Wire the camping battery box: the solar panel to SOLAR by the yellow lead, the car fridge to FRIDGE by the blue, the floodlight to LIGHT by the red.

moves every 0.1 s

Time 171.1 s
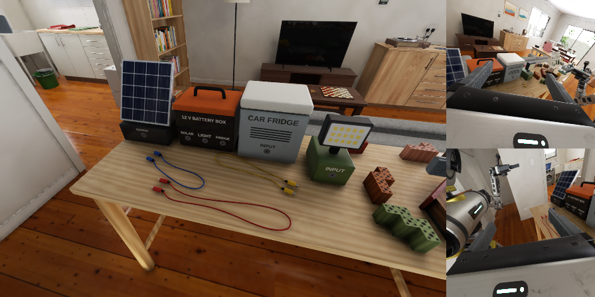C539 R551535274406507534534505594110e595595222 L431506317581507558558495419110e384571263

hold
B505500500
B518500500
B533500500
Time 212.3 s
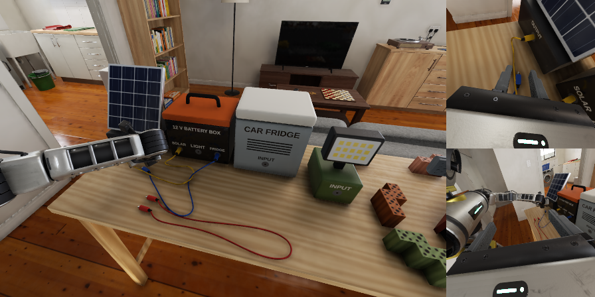C539 R551535274406507534534505594110e595595222 L426606370447567552570500572036e399558298

L486514514500494500472
L484517516500494500500
L486517514501495500500
L490518510501497500500
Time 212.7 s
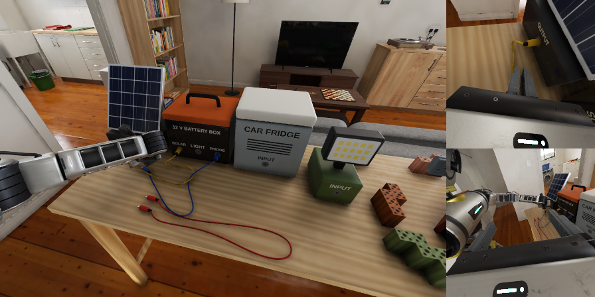C539 R551535274406507534534505594110e595595222 L419614377442567547563500578006e402561300

L495518505500499500500
L498517502
L500516500500500500500
L500510500
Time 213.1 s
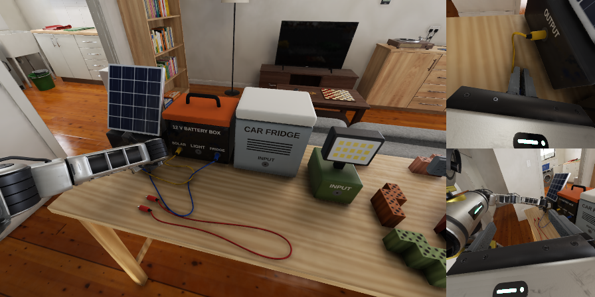C539 R551535274406507534534505594110e595595222 L418621378441567546562500578006e404564300

L500503500500500500519
L499500498
L498500495
L500500494
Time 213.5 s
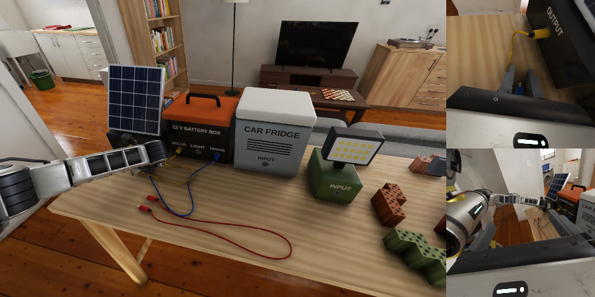C539 R551535274406507534534505594110e595595222 L417621376441567546562500578025e404564299

L503500494
L507500494
L510500493e502498503
L513500492e503495505
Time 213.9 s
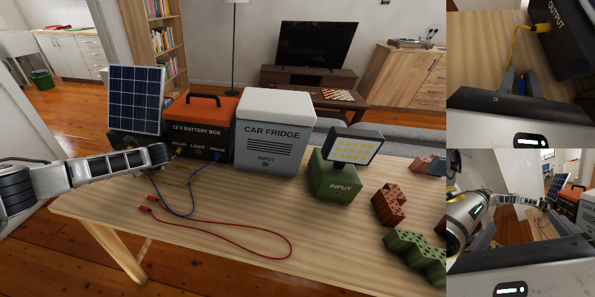C539 R551535274406507534534505594110e595595222 L421621373441567546562500578025e404564300

L513500492e503495505
L513500493e504498504
L511501494
L507500497
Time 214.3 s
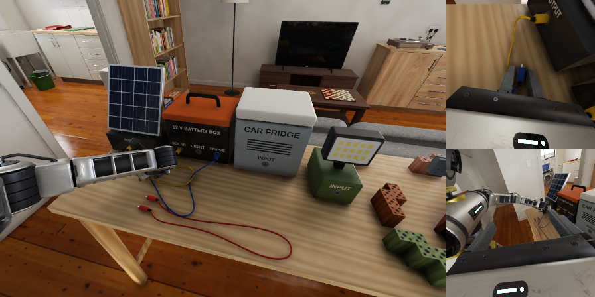C539 R551535274406507534534505594110e595595222 L426621371442567546562500578025e405563301

L504501499
hold
hold
hold
L500500500500500500475
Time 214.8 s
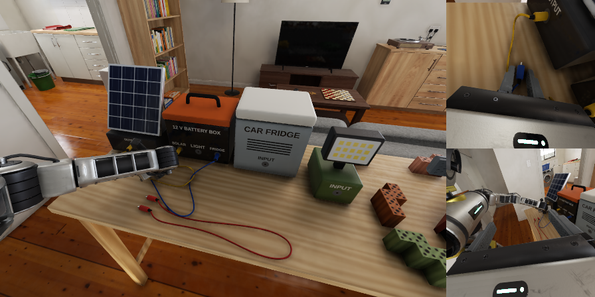C539 R551535274406507534534505594110e596595222 L427622371441567546562500578025e406563301

L500499500
hold
hold
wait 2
L500486500
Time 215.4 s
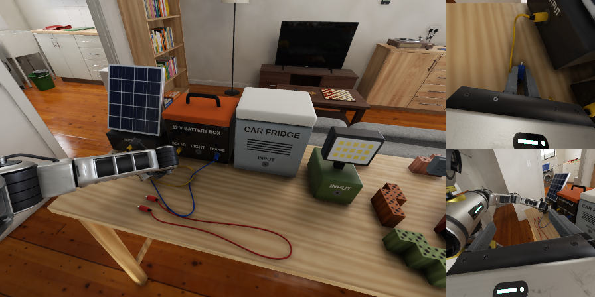C539 R551535274406507534534505594110e596595222 L427621371441567546562500578013e406563301

L501470500500501499500
L506461498500503499500
L513460496500506500500
L525473494500511501500
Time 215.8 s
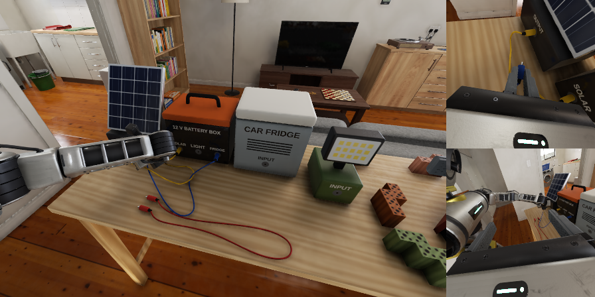C539 R551535274406507534534505594110e596595222 L429608370444567548565499576013e402557301

L535487491500516500500
L540495490500518500500
L541497490500518500500
L543498489500518500500e507500505
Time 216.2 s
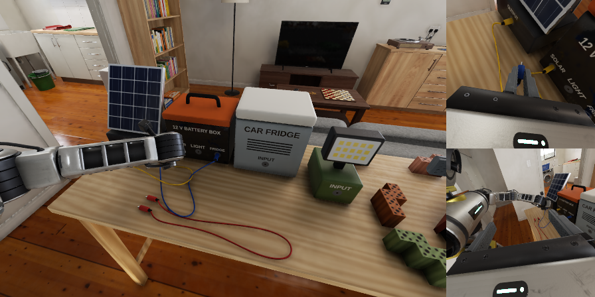C539 R551535274406507534534505594110e595595222 L446602366459567562583500556013e404558302

L544499488500518500500e510500507
L547500488500518500500
L550501488500518500500
L552501489500517499500
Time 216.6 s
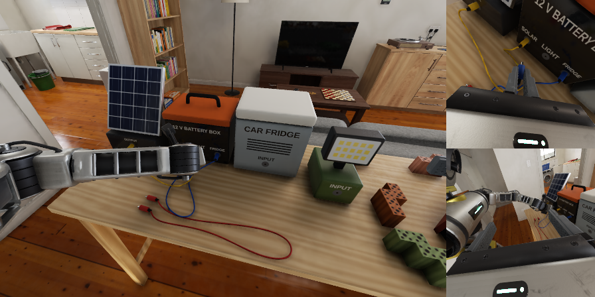C539 R551535274406507534534505594110e596595222 L467602360477567571595500531012e410559306

L553503489500516499500
L553505489500515500500e529505511
L552506489500514500500e532496514
L552505490500513500500e534494514
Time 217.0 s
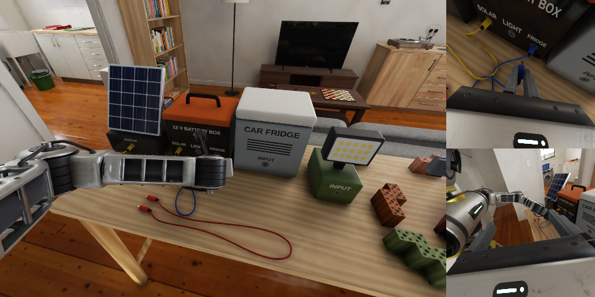C539 R551535274406507534534505594110e595595222 L490604356494567574600500508013e422560311

L552506490500512500500e536493513
L553506490500512499500e537495510
L552506490499512499500e537495507
L551506489499512500500e537492506
